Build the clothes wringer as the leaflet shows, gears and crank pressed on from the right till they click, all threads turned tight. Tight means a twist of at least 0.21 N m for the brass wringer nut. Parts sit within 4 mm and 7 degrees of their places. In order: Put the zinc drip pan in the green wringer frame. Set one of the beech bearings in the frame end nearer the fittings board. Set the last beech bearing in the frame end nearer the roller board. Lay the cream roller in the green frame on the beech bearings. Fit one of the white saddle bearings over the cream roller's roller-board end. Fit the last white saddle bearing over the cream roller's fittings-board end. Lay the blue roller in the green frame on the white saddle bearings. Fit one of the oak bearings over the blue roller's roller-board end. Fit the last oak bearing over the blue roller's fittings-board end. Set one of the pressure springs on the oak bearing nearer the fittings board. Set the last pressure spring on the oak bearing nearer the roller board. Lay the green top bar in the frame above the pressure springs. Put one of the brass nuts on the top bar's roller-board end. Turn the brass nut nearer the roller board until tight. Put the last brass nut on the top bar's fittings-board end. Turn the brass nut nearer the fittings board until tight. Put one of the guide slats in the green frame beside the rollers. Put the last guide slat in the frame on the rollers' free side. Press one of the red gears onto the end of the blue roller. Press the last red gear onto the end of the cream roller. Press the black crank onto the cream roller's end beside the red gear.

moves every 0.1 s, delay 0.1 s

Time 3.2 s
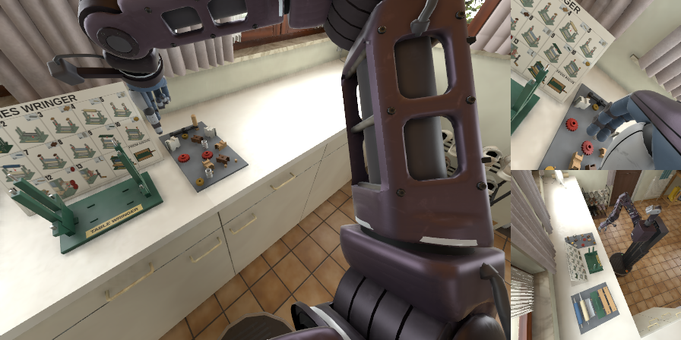C546 R445554340501600499449501586034t513515605i520560606m505563605r492534556l482533550e525503311 E472546

R475522552501497500500t500510500i500494500m500489500
R476521550501497501500t500509500i500495500m500494500e470530514
R478518544501498501500t500504500m500496500
R483513533501498501500t500502499i500497499m500497499
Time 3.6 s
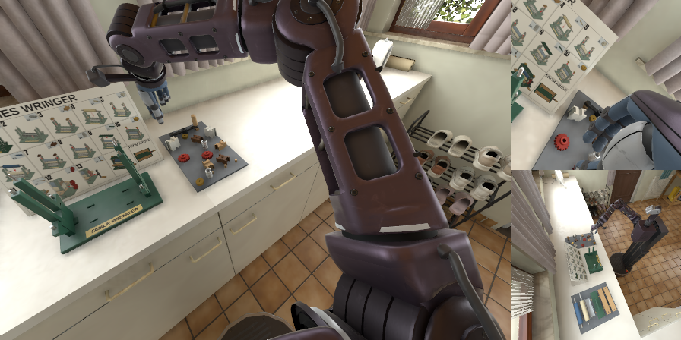C546 R437562359501600499446501584014t513526605i520552606m505553606r492534556l482533550e513515317 E472546

R489508520t500501500i500499500m500499500
R495503509t500501500
Ri500501500
hold
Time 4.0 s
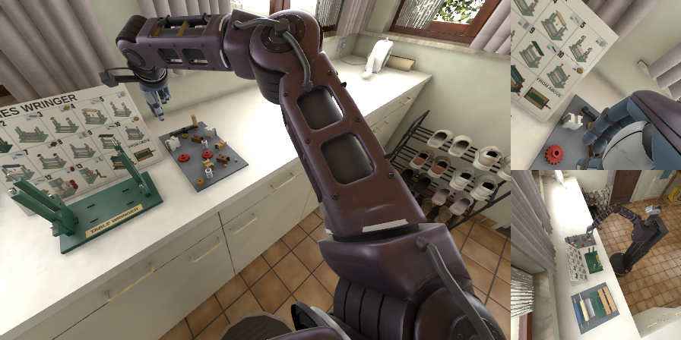C546 R434564365500600500445501584013t513526605i520551606m505552606r492534556l482533550e509520319 E472546

hold
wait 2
R499499498
R498498497
hold
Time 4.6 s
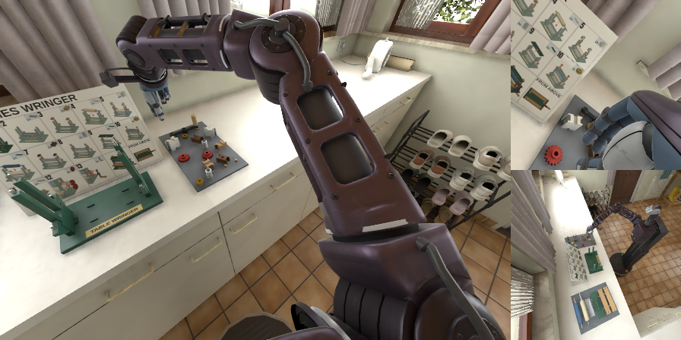C546 R434564365500600500445500584013t513526605i520552605m505552606r492534556l482533550e509519319 E472546

hold
hold
hold
B501503501
B502509502
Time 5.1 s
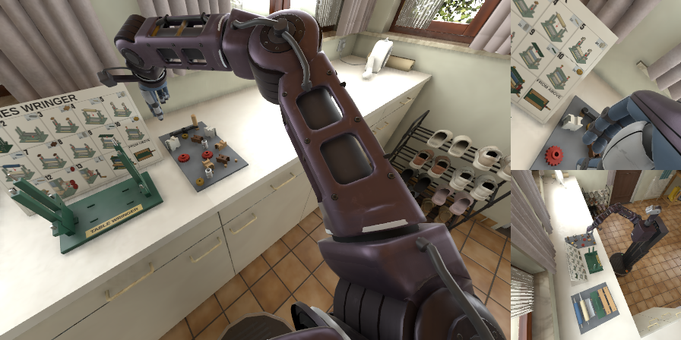C546 R434564365500600500445500584013t513526605i520552605m505552606r492534556l482533550e509519318 E472546

B503518503
B504526504
B506533506
B508539507
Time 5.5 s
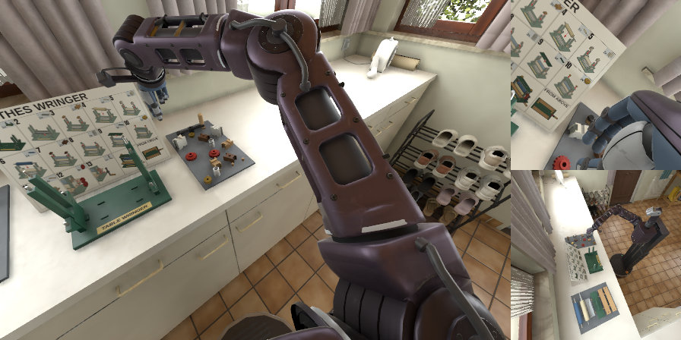C546 R433564365500600500445500584013t513526605i520552605m505552606r492534556l482533550e508519318 E472546

B509546508
B510553510
B510558511
B511562512
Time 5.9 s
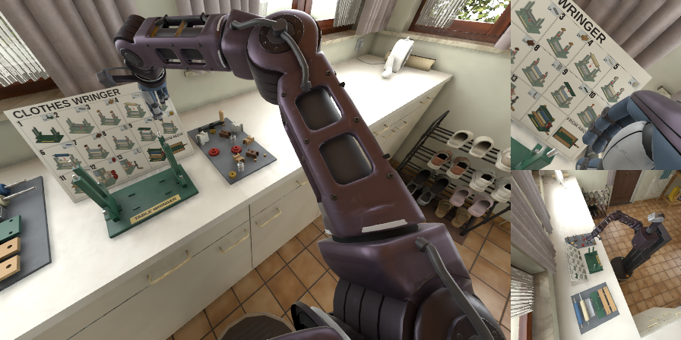C546 R433564365500600500445500584013t513526605i520552605m505552606r492534556l482533550e508519318 E472546

B512566512
B512569513
B512572513
B513575513
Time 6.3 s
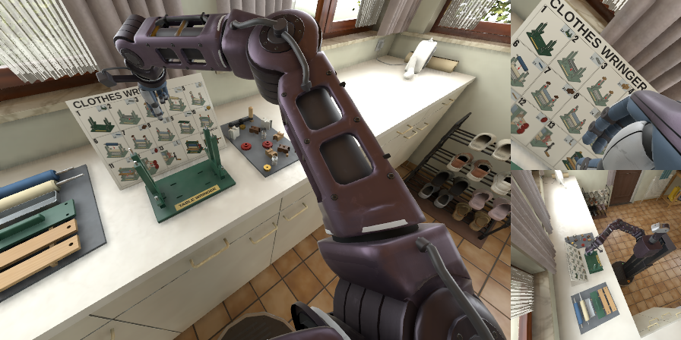C546 R434564365500600500445500584013t513526605i520552605m505552606r492534556l482533550e513519319 E472546

B514574513
B513574514
B513574514
B513572513
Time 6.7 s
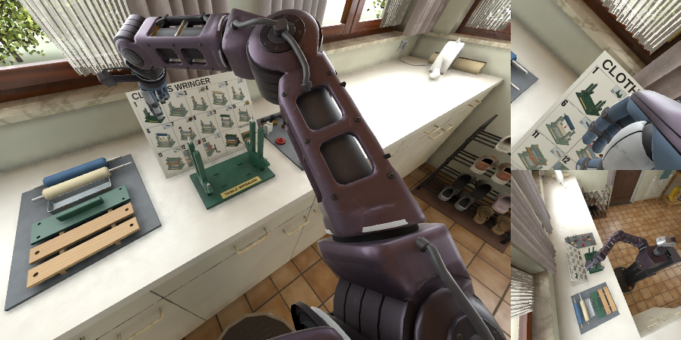C546 R434564365500600500445500584013t513526605i520552605m505552606r492534556l482533550e509519318 E472546

B513569513
B512566512
B511563511
B510557510
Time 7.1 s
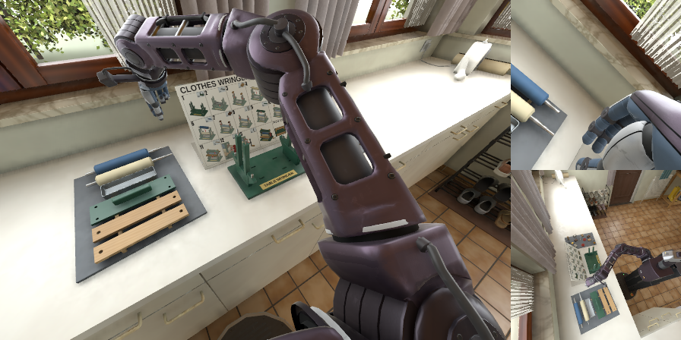C546 R434564365500600500445500584013t513526605i520552605m505552606r492534556l482533550e510519319 E472546

B509553510
B508546509
B507540508
B506532506
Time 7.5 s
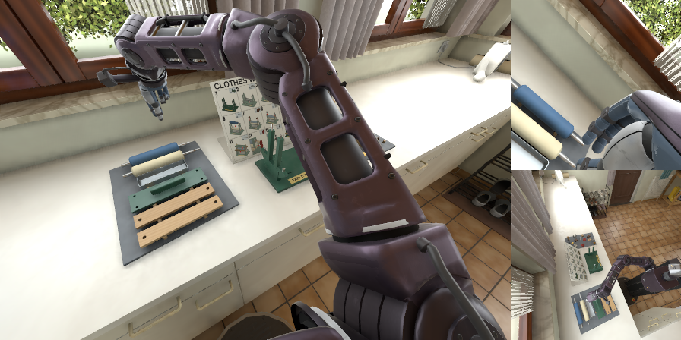C546 R434564365500600500445500584013t513526605i520552605m505552606r492534556l482533550e510519319 E472546

B505525504
B504518503
B502510502
hold
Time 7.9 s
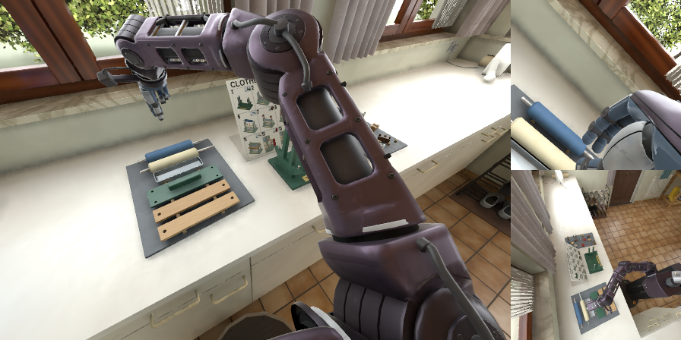C546 R434564365500600500445500584013t513526605i520552605m505552606r492534556l482533550e510519319 E472546

hold
hold
hold
hold
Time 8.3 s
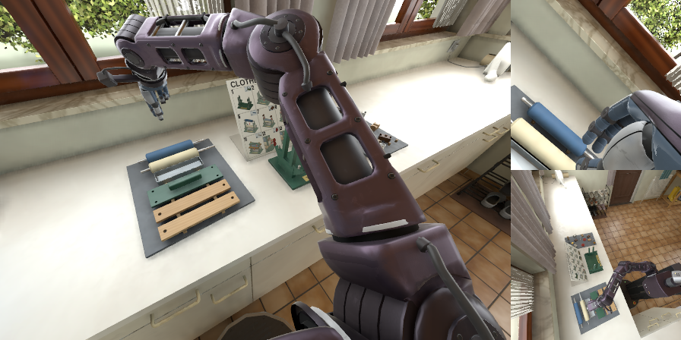C546 R434564365500600500445500584013t513526605i520552605m505552606r492534556l482533550e509519318 E472546

hold
hold
hold
hold
hold
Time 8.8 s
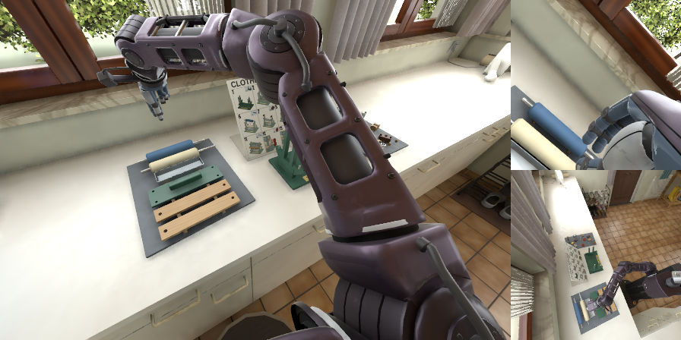C546 R434564365500600500445500584013t513526605i520552605m505552606r492534556l482533550e509519319 E472546

R499512498
R499526498
R500541498
R499549498
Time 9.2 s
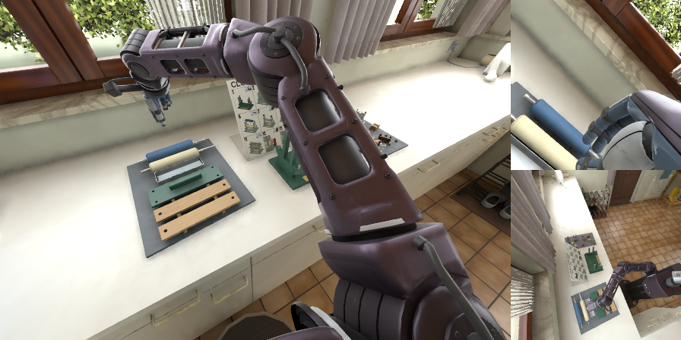C546 R434573365500600500445500584013t513526605i520552605m505552606r492534556l482533550e510523320 E472546

R499556497500501500500e496520507
R499557497e496525508
R499555497e496529508
R500550498
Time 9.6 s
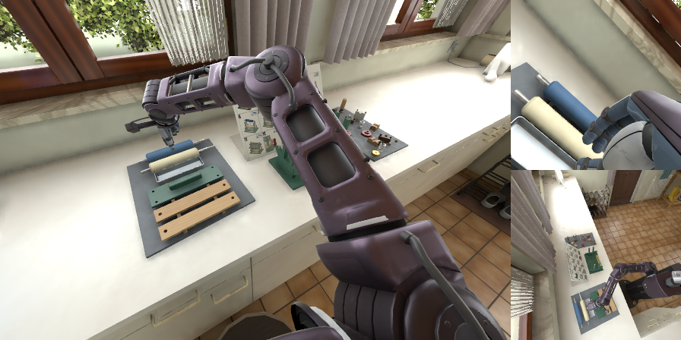C546 R433595365500600500446500584013t513526605i520552605m505552606r492534556l482533550e508533324 E472546

R500540499
R500528498
R499514498e498511502
Re501508502
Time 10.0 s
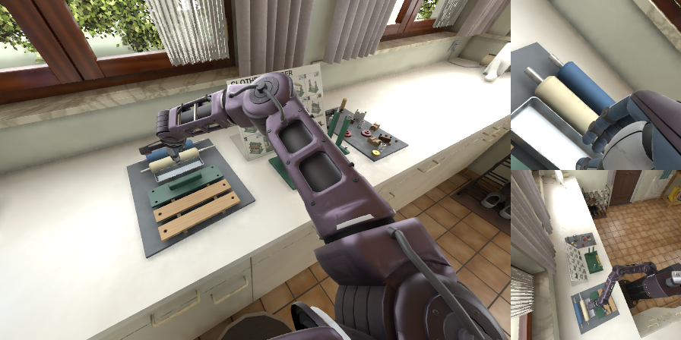C546 R434607364500600500446500584013t513526605i520552605m505552606r492534556l482533550e507540325 E472546

hold
hold
hold
R499509498500501500500
R499519497
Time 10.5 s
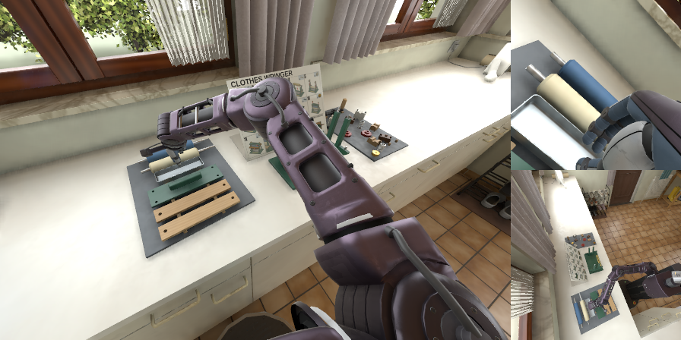C546 R434607364500600500446500584013t513526605i520552605m505552606r492534556l482533550e507541325 E472546

R499527497e499522502
R499527498
R500525499
R500519499t500506500i500496500m500494500
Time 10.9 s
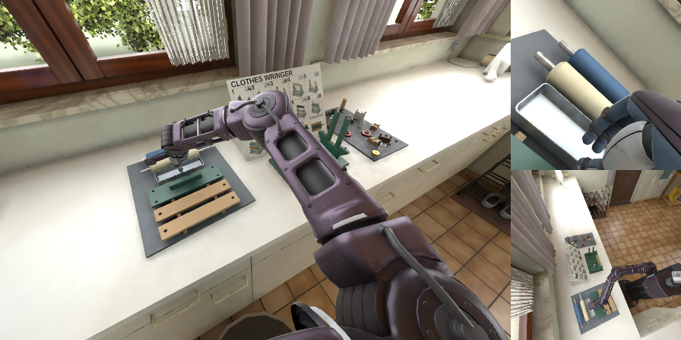C546 R433616364500600499447501585013t513526605i520552605m505552606r492534556l482533550e507547326 E472546

R500512498e499513501
Ri500495500m500494500
Rt500501500i500495500m500494500
Rt500499500i500495500
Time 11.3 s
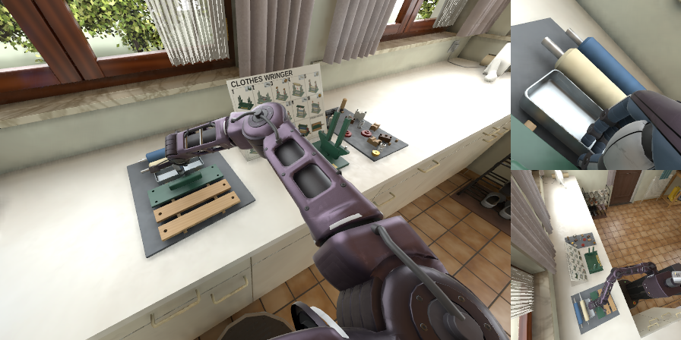C546 R433622364500600500447500585003t513531605i520547605m505546606r492534556l482533550e506552326 E472546

Rt500502499i500497500m500498499
Rt502521491i498493496m499492494r500500498l500500499
Rt505537479i496485491m498484489l500500498
Rt508544467i495479487m498479484r500500497
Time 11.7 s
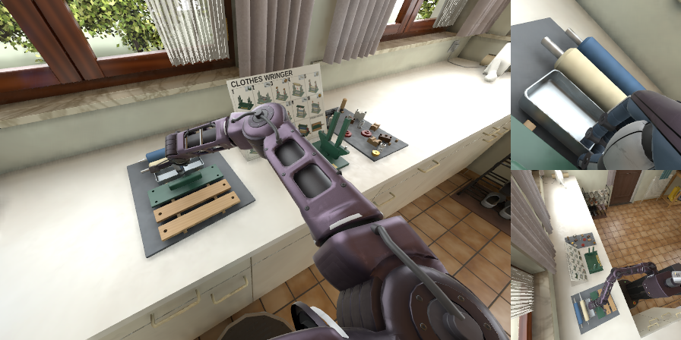C546 R433622364500600500447500585000t513533604i519544605m505543605r492534555l482533549e506552326 E472546

Rt508542468l501500498
R499491499m498478484r500500498l501501498
R500477499i495479487r500500498
R506465500501501500500t507541469r500500498l500500498
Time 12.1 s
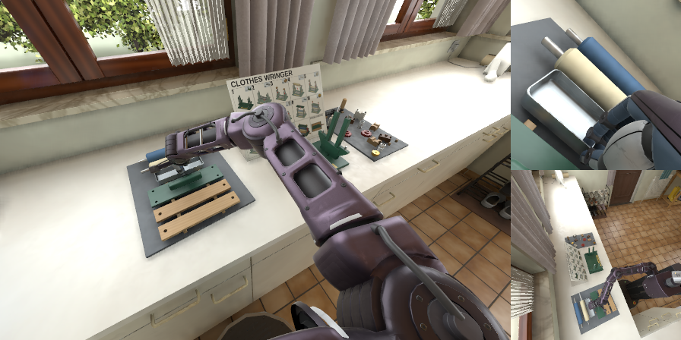C546 R433620364500600500447500585000t513535603i519544605m505544605r492533552l483533547e507550326 E472546

R516459500
R530458501502501501500t507539470r500500498l500500498e536468505
R543459503
R553459504502500501500
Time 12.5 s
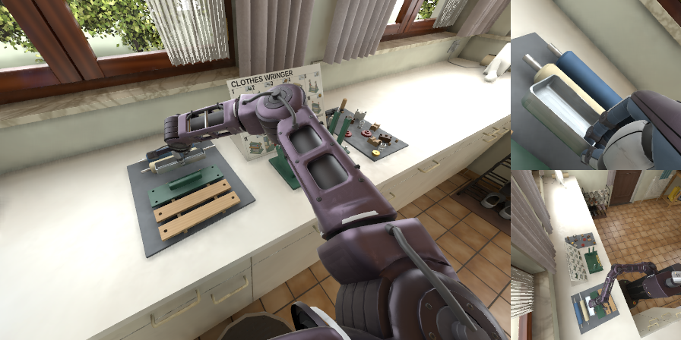C546 R441605365499600502448498585000t513535603i520544605m505544605r492533550l482533545e520539328 E472546

R556460504502500501500m498477483r500501498l500501499
R556458504503501502500e560478494
R557458504503501502500e560480489
R557459504502501501500e558483485
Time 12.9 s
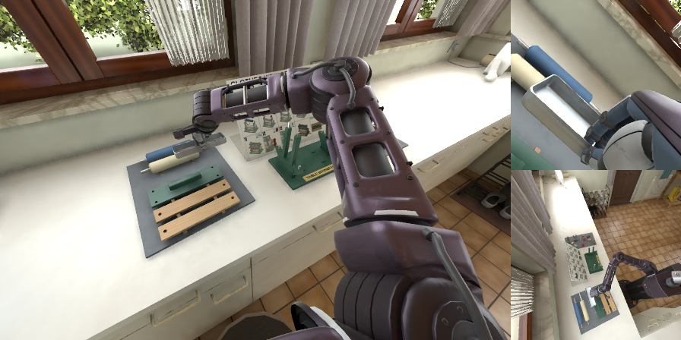C546 R462589367497600505449494586000t513535603i520544605m505544605r492534548l482534544e543530326 E472546

R557459504502501501500
R558460505503501501500
R560464505503500501500
R564471505503500502500
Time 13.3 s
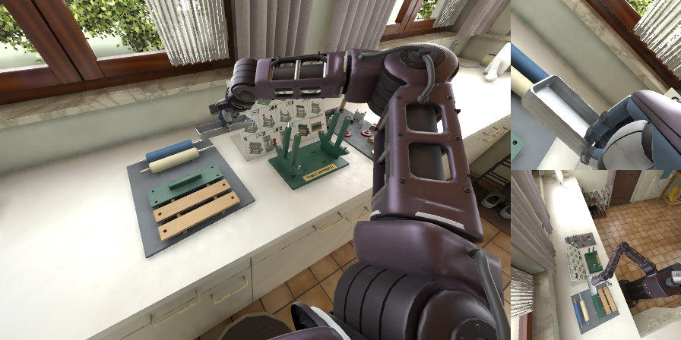C546 R485574369495599509450490586000t513536603i520544605m505544605r492534548l482534544e564528319 E472546

R567479505504501502500
R568487505505502502500e550522471
R569493506505502502500e546526469
R569498505505501503500
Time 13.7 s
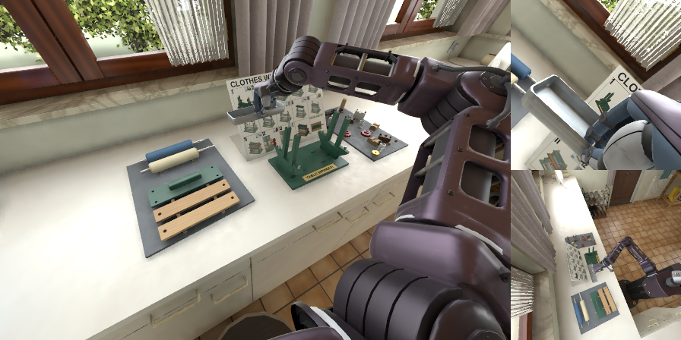C546 R510566372492599514451483586000t513536603i520544605m505544605r492534548l482534544e584537307 E472546

R570500506505501503500t506539471i494477486r500501499l500501499
R568499506505501502500
R565499505504501502500
R556502504504501502500
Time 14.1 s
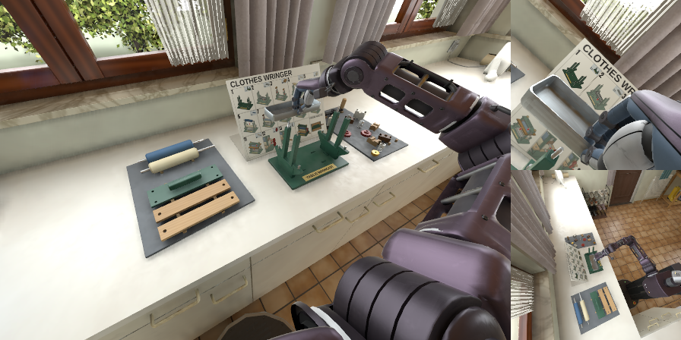C546 R537566374488597521453476585000t513535603i520544605m505544605r492535547l482535543e596550296 E472546

R547509504503501502500
R531518503502501501500
R516529502501501500500
R504537500
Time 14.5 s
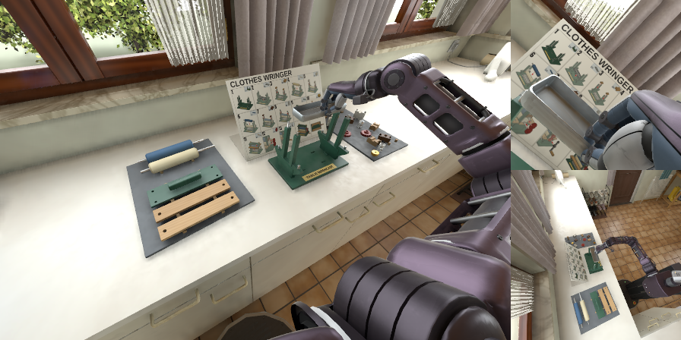C546 R554571376485596524455472585000t513535603i520544605m505544605r492535547l482535543e600557289 E472546

R500540499e503514491
R499539499e502511494
R499539500e502505495
R498540499e502500496
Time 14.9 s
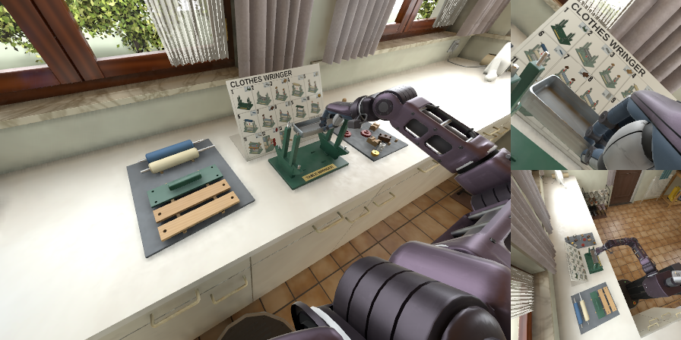C546 R555587376486596525455472585000t513535603i520544605m505544605r492535547l482535543e601561287 E472546

R498539499e502497497
R499538499e500496501
R499538500e499493504
R499537500e498492507
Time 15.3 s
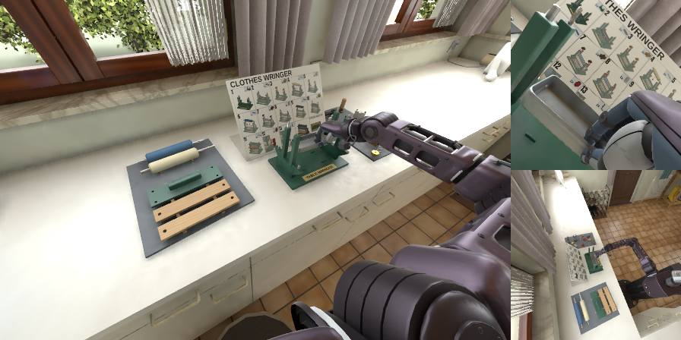C546 R555602376486596524455472585000t513535603i520544605m505544605r492535547l482535543e601559287 E472546

R499534499e497493508
R499524499
hold
R498502499t506538472m498477482r499501500
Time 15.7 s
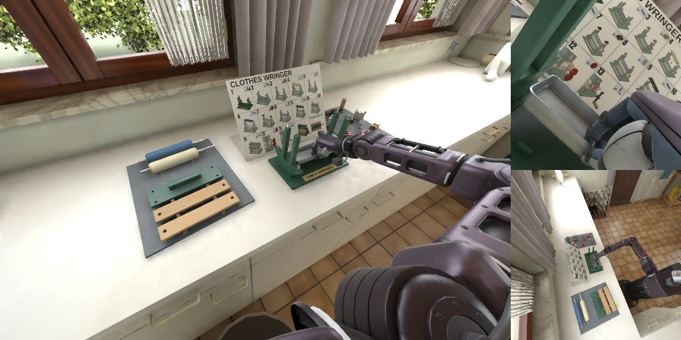C546 R555614376486596524455472585000t513535603i520544605m505544605r492535547l482535543e600557289 E472546

hold
hold
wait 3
R498499500
hold
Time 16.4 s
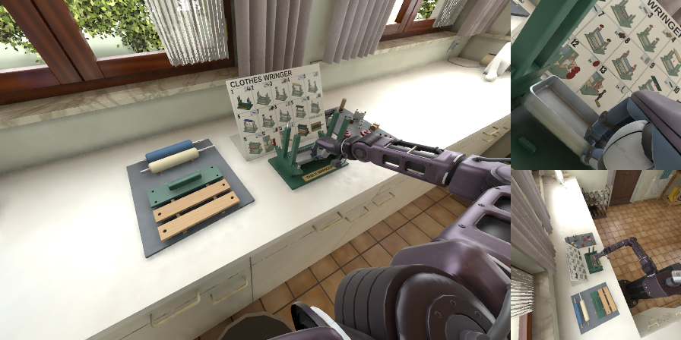C546 R555614376486596525455472585000t513535603i520544605m505544605r491536547l482535543e600557290 E472546

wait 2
R499500499
R499502499500499499500
R499504499499498499500
R499505499499498499500
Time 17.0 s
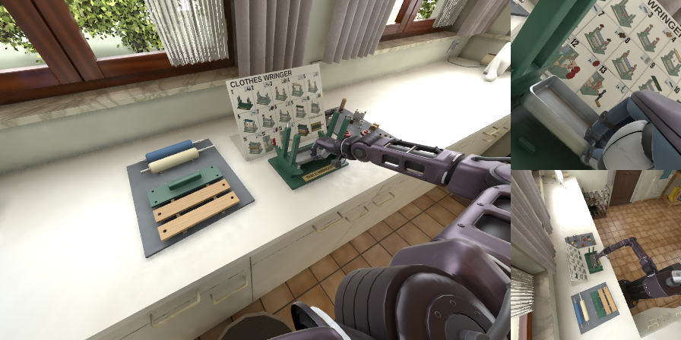C546 R555615377486596524454472584000t513535603i520544605m505544605r491536547l482535543e599557290 E472546

R499505499499498499500
R498505499
R498505499
R498505499
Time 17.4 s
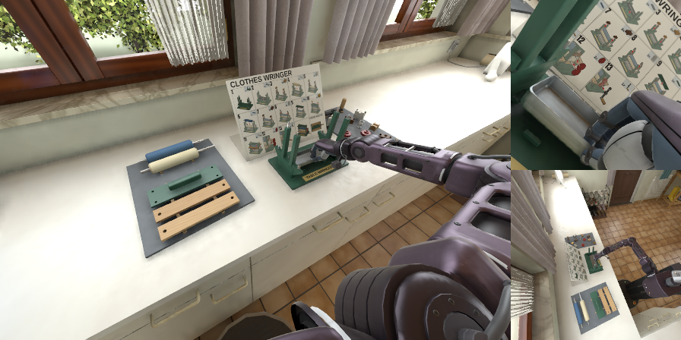C546 R555617377487597523452474584000t513535603i520544605m505544605r491536547l482535543e599557291 E472546

R499504499
R499504499
R499505498
R498505498
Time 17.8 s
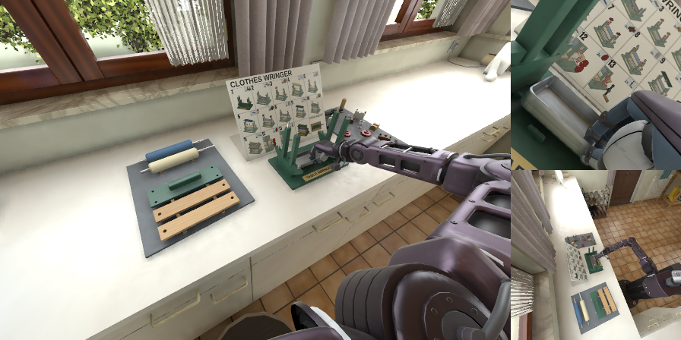C546 R555619377487596523452474584000t513535603i520544605m505544605r491536547l482535543e598557292 E472546

R498505499t505538473i494477485m498476482
R498504499
R498503499
hold
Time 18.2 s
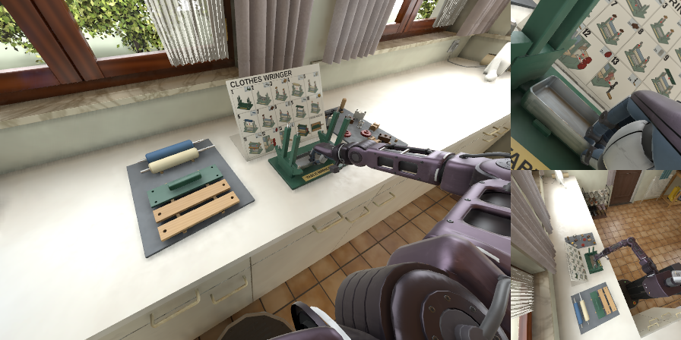C546 R555621377487596523452473584000t513535603i520544605m505544605r491536547l482535543e598557293 E472546

R498499499
hold
hold
hold
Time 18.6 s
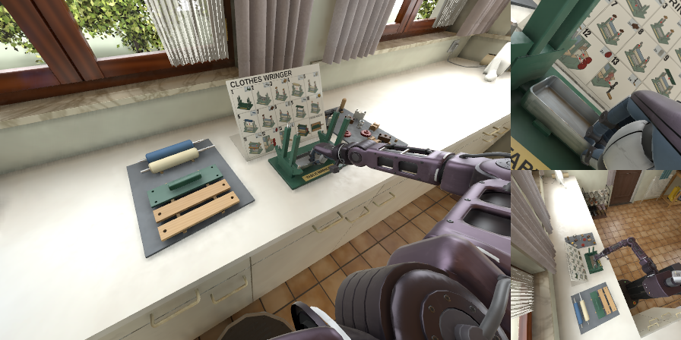C546 R555621377487596523452474584000t513535603i520544605m505544605r491536547l482535543e598557293 E472546

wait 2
R499500499t505534479i495480488m498479485
Rt501516494i498491496m499490495
Rt500499500i500501500m500501500
Rt500498500i500503500m500503500
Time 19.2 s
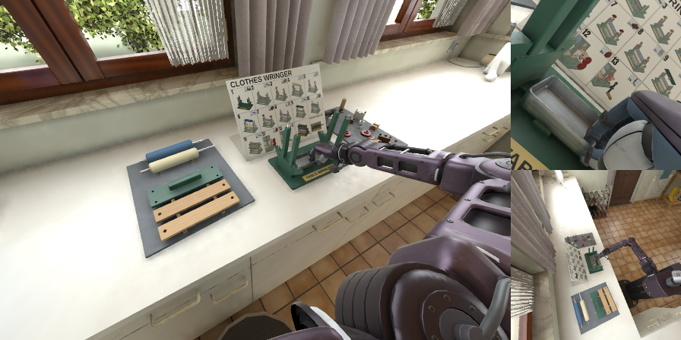C546 R555621377487596523452474584000t512534604i520545605m503545606r491536547l482535543e598557293 E472546

Rt500496500i500504500m500504500
Rt500493500i500507500m501508499r500500502l500499503
Rt500493500r500499503
Rt500496501i500503501m501504500r500498506l501498505
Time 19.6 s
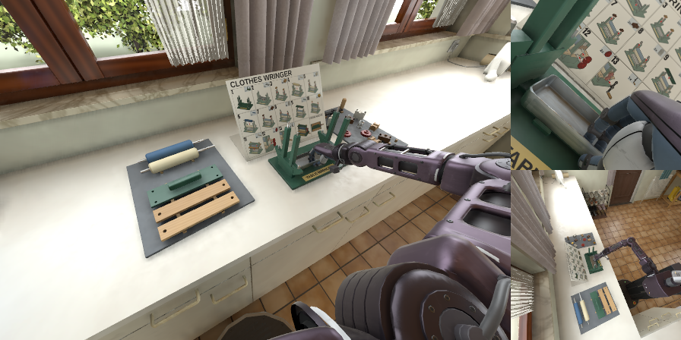C546 R555621377487596523452474584012t513528604i520552605m505552605r491535549l481534545e598557293 E472546

R498498499l500500503
R498489499i500499500r500500503l500500502
R498475499r500500502l500500501
R498459498
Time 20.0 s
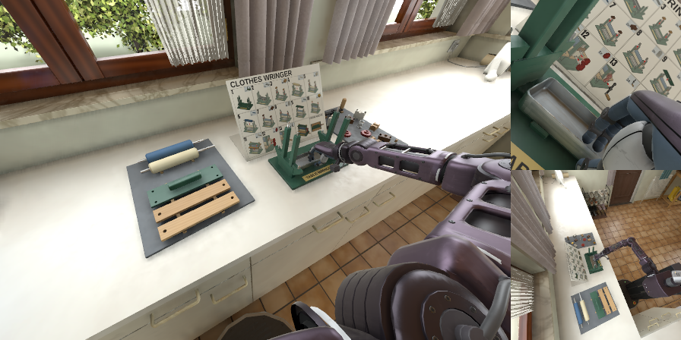C546 R555617377487596523452474584014t513526605i520552605m505553605r491534554l481534548e599557291 E472546

R498446498r500500502l501500501
R498438499
R498435500l500500501
R499436500
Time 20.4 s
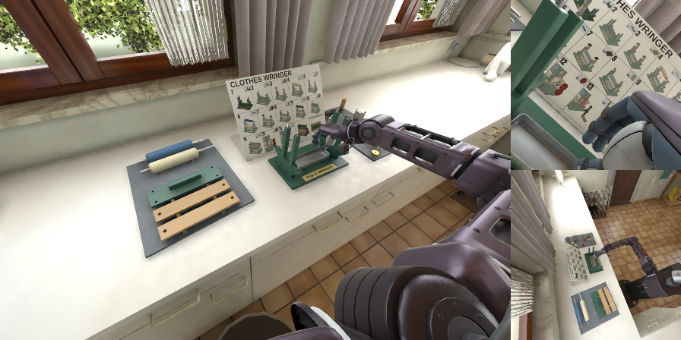C546 R555595377487596523452473584014t513526605i520552605m505553605r491534555l482534549e601557288 E472546

R499440499t500497500i500503500m500502500
R498449495499501500500t500489500i500512500m500511500
R497460489496501501500i500511500m500510500
R496478478493502502500
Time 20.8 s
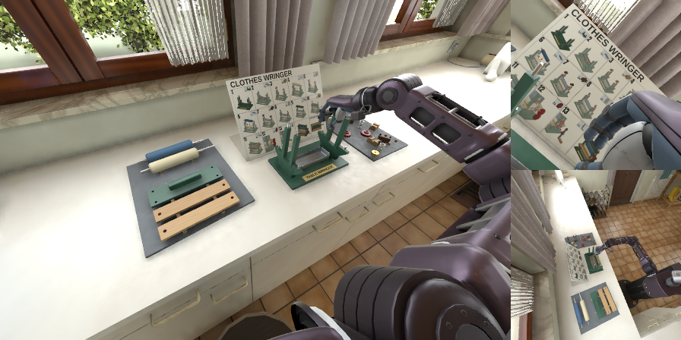C546 R555575375487597521453475585031t512518605i520561605m505561606r491534555l481534549e601555288 E472546

R495493468490503503500
R495511459488504504500
R494524456488503504500
R494534454489503503500e511516469
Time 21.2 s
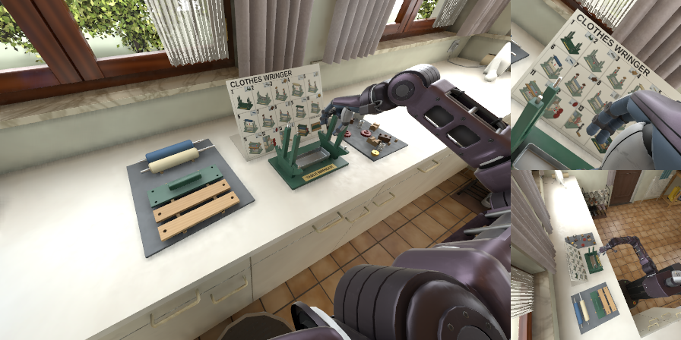C546 R553577360482598508458485589036t512515605i520564605m505563605r491534555l481534549e604557282 E472546

R494539453490502503500
R493541453490502503500
R494539455490502504500
R494532462491502503500
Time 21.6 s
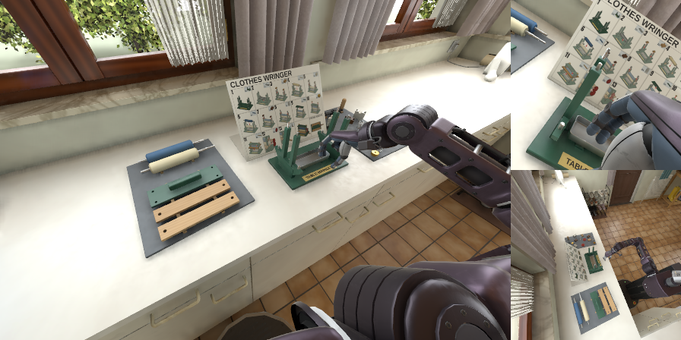C546 R550592342478598496461495592036t512515605i520564605m505563605r491534555l481534549e607563268 E472546

R495525471493502502500
R497514484e501506488
hold
hold
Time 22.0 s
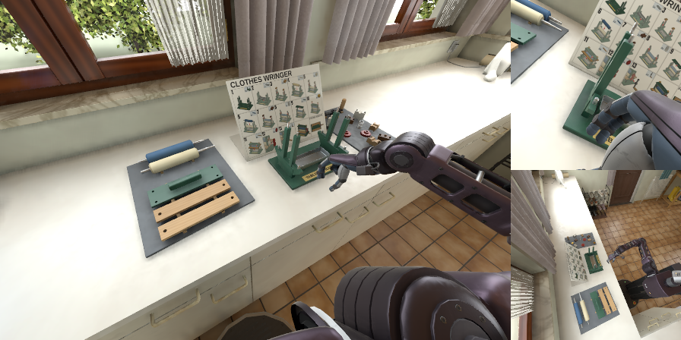C546 R550599334476597491463500593036t512515605i520564605m505563605r491534555l481534549e608565262 E472546

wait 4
R499500501
hold
hold
hold
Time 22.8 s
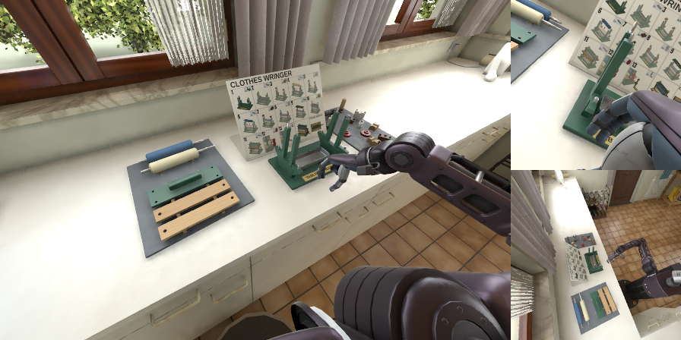C546 R550599334477597490463500593036t512515605i520564605m505563605r491534555l481534549e608565263 E472546

hold
B499496501
B499491503
B498486505
B497481506
B495476507
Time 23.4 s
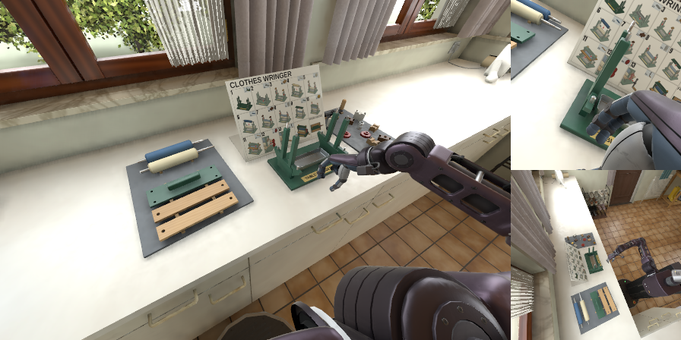C546 R550599334477597490463500593036t512515605i520564605m505563605r491534555l481534549e609565263 E472546

R499500499 B495471509
B494466511
B494461512
B493457513
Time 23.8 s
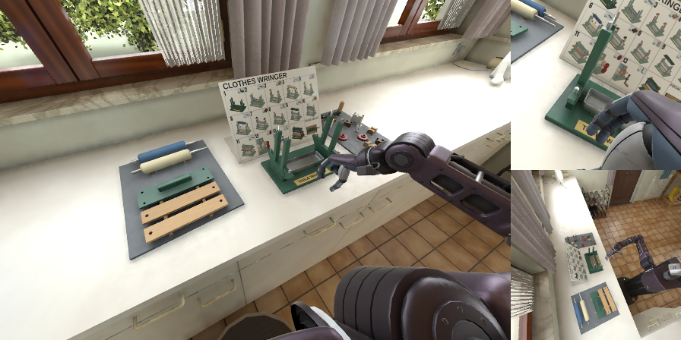C546 R550599334477597491463500593036t512515605i520564605m505563605r491534555l481534549e610565264 E472546

B493453514
B492450515
B492447516
B491444517
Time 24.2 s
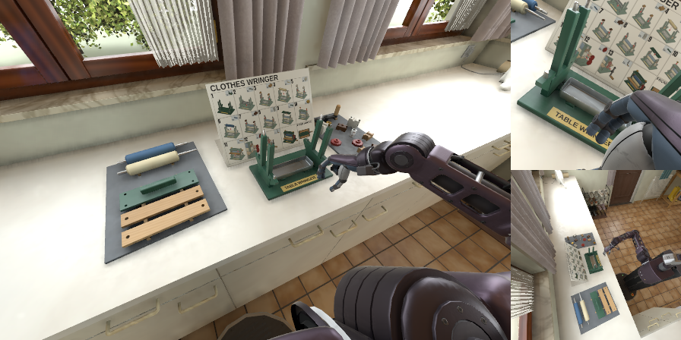C546 R550599334477597490463500593036t512515605i520564605m505563605r491534555l481534549e608565263 E472546

B491441519
B490439519
B490438519
B490436520
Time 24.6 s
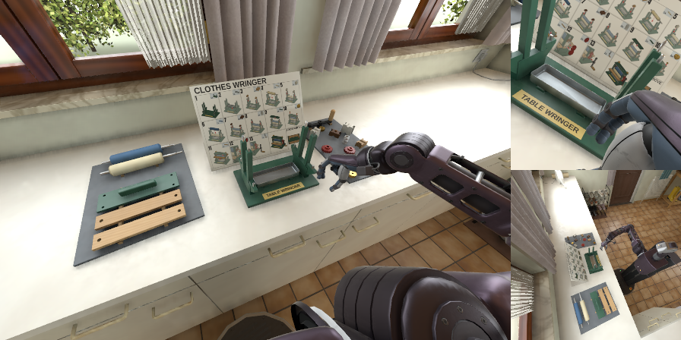C546 R550599334476597490463500593036t512515605i520564605m505563605r491534555l481534549e611565264 E472546

B490435520
B490434520
B490434520
B490435521
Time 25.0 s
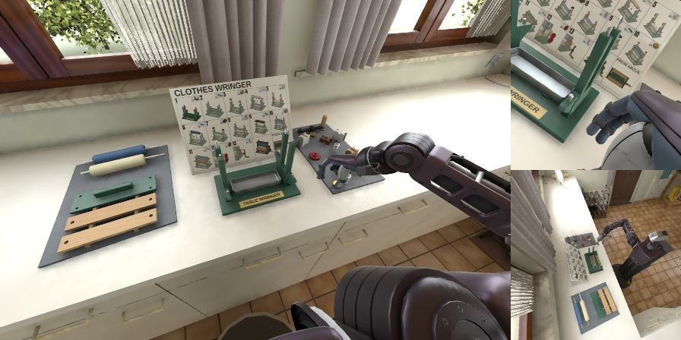C546 R550599334477597491463500593036t512515605i520564605m505563605r491534555l481534549e611565265 E472546

B490436520
B490438519
B491439519
B491441518
